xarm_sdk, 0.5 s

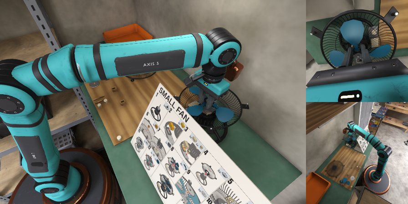R 743 -260 167, 0 0 -100, -7 100 -1, 25. Base. Camera 385 -523 637, 31 59 -74, 86 -51 -5
arm.set_servo_cartesian([742.7, -260.1, 166.9, -179.7, 0.2, -176.1])
arm.set_gripper_position(192)
base.move(0.0, 0.0, 0.0)

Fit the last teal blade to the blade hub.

arm.set_servo_cartesian([735.8, -241.7, 199.4, -179.8, 0.1, -173.6])
arm.set_gripper_position(169)
base.move(0.1, 0.0, 0.0)
